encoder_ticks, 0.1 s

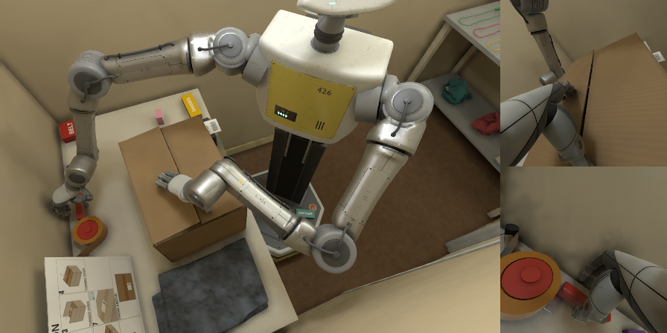R joints 61 72 -132 70 3 -18 155, 571 -679 843, 2 -2 -100, 73 -68 3, 46, tips 13 18 134, 25 83 135, 5 79 133, -11 83 131. L joints 62 8 -69 107 60 -67 4, 408 -244 1042, 0 -1 -100, 16 99 -1, 104, tips 6 39 114, 25 -142 112, 7 -143 112, -11 -143 108. Torso joints 863. Base. Camera 671 67 1886, -46 -18 -87, -41 91 2
2737,2867,548,2841,2083,1842,3807,46,13,18,134,25,83,135,5,79,133,-11,83,131,2750,2135,1266,3267,2730,1289,2096,104,6,39,114,25,-142,112,7,-143,112,-11,-143,108,863,0,0,2048

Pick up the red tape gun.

2690,2836,591,2773,2151,1889,3742,52,13,18,134,25,83,135,6,92,135,-11,83,131,2752,2131,1264,3254,2736,1291,2087,104,6,38,116,25,-142,112,7,-141,113,-11,-143,109,863,0,0,2048
